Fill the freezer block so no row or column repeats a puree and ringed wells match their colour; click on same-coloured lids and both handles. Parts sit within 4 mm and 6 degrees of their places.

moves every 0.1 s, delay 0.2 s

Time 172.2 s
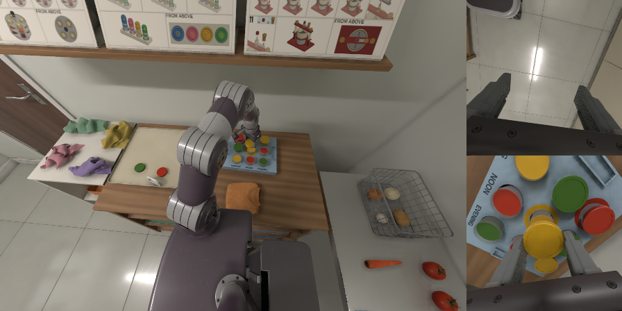C557 R525686384510599510435500576055e500576337 L398669128500600500494500400094e430556154 E414557

hold
hold
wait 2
R499500499
hold
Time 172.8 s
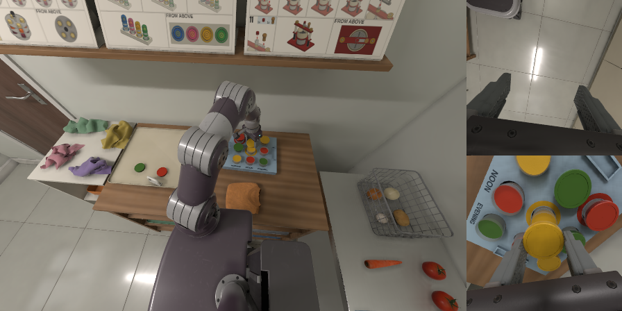C557 R526686384511599509435500576055e500576337 L399669128500600500494500400094e430556155 E414557

hold
hold
R500513500
R501526501
R501527501
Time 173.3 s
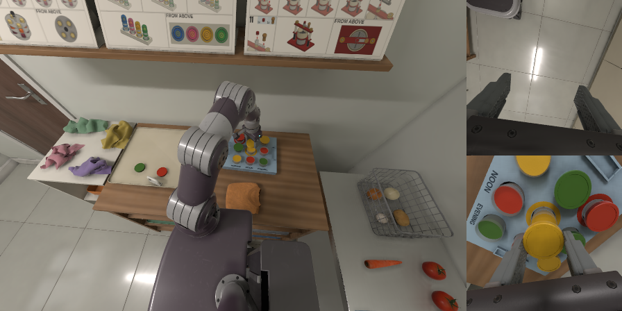C557 R526686384511599509435500576055e500577337 L399669128500600500494500400094e430556155 E414557

R500519500
R500511499
R500505500
R502502501
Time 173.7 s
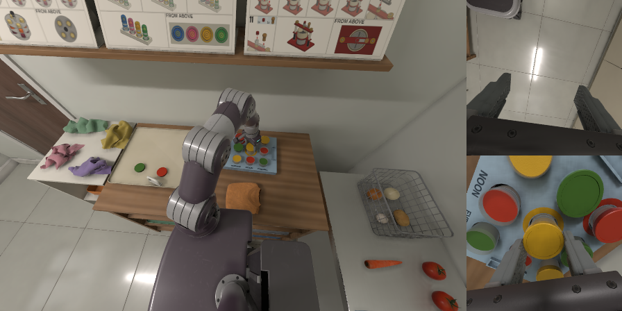C557 R526696384511599509435501576055e501584340 L398669128500600500494500400094e430556154 E414557

R504502503499500501500
R504503502495500506500
R501504500491500510500
R500503501493500508500
